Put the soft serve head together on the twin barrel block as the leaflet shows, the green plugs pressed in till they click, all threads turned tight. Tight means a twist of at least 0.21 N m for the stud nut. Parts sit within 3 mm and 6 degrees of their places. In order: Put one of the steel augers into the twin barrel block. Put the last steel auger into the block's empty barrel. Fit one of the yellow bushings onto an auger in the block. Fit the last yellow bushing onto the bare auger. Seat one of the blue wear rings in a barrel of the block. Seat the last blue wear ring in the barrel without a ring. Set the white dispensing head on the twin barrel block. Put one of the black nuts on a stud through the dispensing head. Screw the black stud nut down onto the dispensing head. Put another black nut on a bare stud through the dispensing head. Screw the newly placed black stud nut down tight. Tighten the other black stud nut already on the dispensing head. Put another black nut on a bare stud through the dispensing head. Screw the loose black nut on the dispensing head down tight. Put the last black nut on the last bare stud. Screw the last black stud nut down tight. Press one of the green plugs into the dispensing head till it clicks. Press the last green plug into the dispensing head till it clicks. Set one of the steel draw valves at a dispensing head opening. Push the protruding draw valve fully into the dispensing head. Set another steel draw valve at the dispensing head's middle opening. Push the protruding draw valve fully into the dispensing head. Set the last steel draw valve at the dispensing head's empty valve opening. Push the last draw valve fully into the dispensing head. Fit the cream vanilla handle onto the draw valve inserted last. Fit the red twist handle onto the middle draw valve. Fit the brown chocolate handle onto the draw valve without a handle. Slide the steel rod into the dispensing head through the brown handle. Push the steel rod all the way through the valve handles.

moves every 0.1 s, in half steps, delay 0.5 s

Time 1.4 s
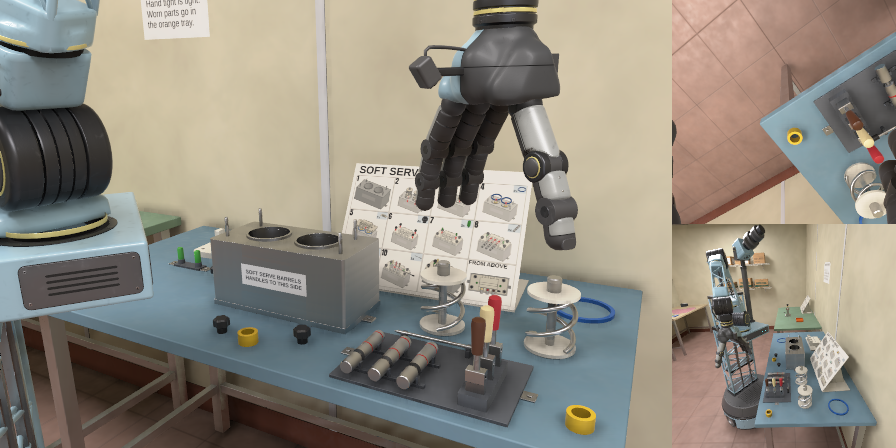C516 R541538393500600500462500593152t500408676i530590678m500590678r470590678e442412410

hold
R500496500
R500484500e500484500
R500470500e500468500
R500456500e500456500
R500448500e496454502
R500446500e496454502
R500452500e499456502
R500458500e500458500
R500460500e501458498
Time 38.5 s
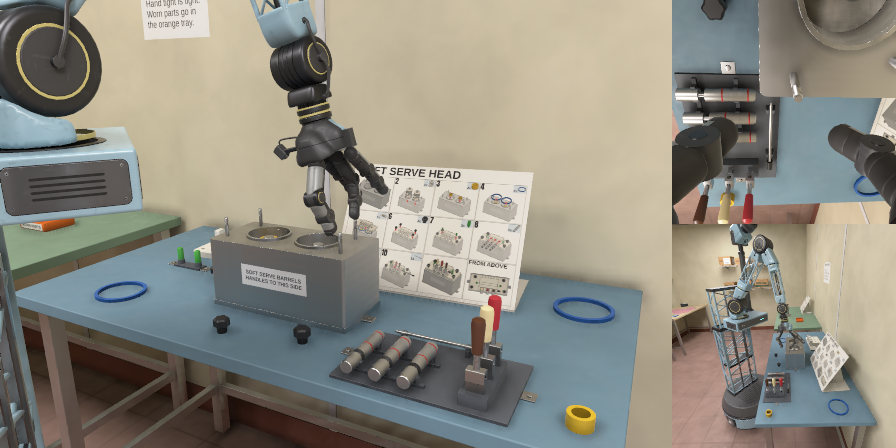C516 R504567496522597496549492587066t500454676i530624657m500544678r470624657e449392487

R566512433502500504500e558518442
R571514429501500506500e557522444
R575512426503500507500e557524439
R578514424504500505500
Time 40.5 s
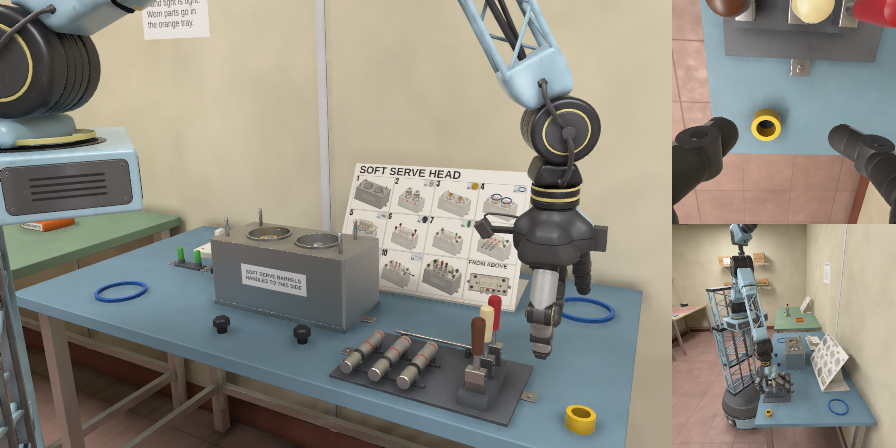C516 R576594426504600504549495587066t500454676i530624657m500544678r470624657e508432428

hold
R500524500m500499500
R499548502499500502500t500504500m500496500
R499556502t500508500m500492500
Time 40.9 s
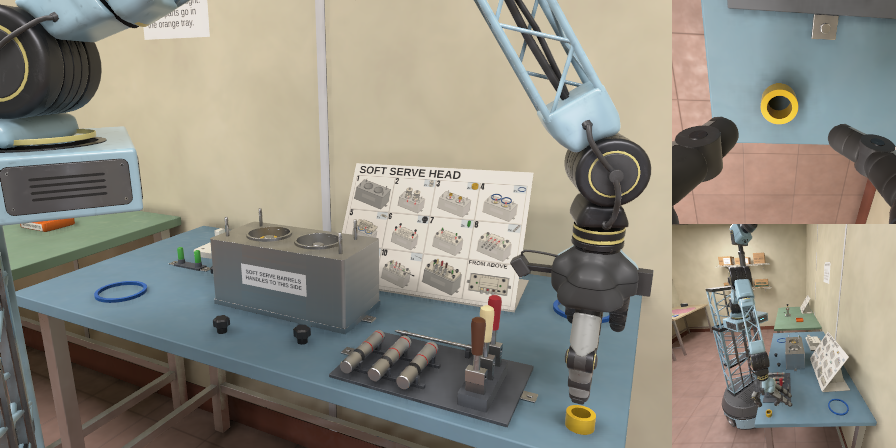C516 R583602419502600505549494587066t500454676i530624657m500544678r470624657e512441424

R502546501t500510500m500490500
R500540500t500512500m500489500
R500538500t500512500m500489500
R500524500t500501500m500498500
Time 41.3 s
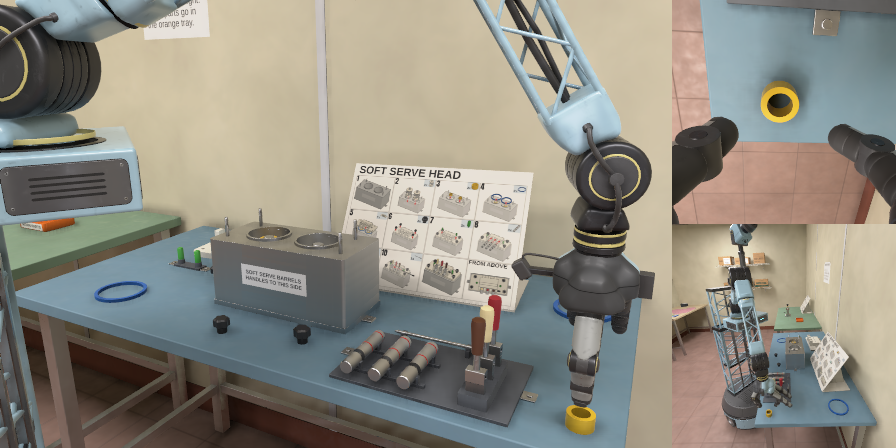C516 R583605419503600505549494587066t500454676i530624657m500543678r470624657e514444424

Rt500508498i500497503m500488497r500497502
Rt500502500i500501500m500498500r500501500
R499500502t500505500m500496500
Rt500508498i500498501m500487496r500499501
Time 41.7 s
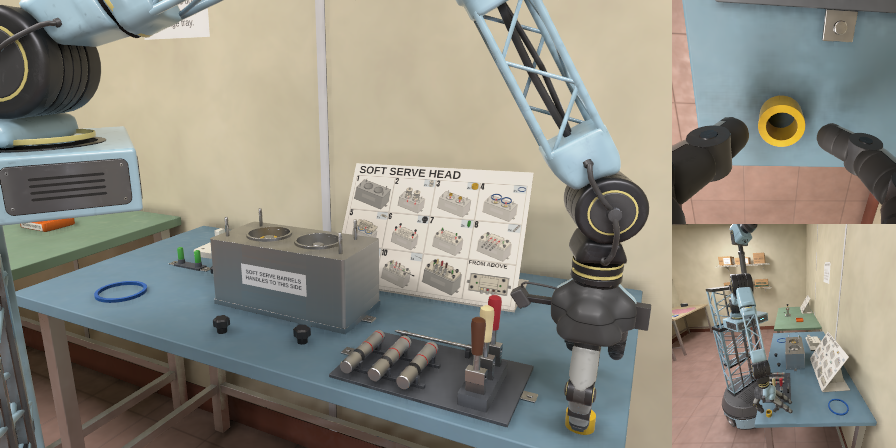C516 R583614420502600505549495587047t500463676i530624657m500533678r470624657e516450424

Rt500518494i500494505m500471488r500494505
R500496500t500523491i500493506m500465483r500493506
R500478500t500521492i500492506m500469486r500492506
R499456502t500521492i500492506m500469487r500492506
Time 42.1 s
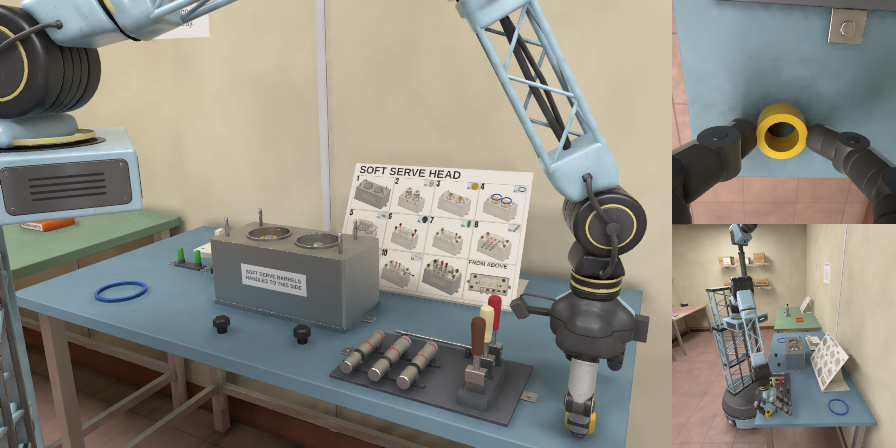C516 R583617420502600505549495587033t500470676i530624657m500526678r470623658e517452424

R491440511t500521493i500492506r500492505
R480434521t500520493i500492505m500470488r500492505
R469426535i500492505r500492505
R461416544i500492505m500471488r500492505
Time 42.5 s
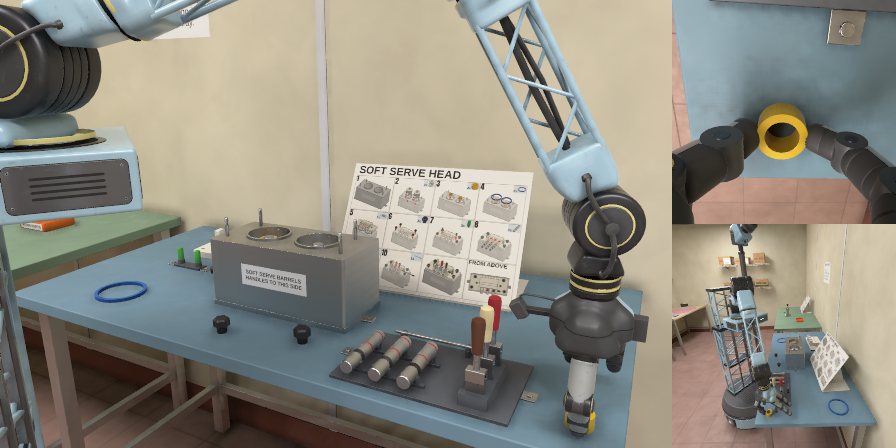C516 R583616420502600505549495587029t500472675i530618662m500524677r470618662e516451424

R457410549t500519493i500492505r500492505
R457410549t500519494i500493504m500472489r500491504
R454412551i500496502r500493504e446420541
R452416555r500495502
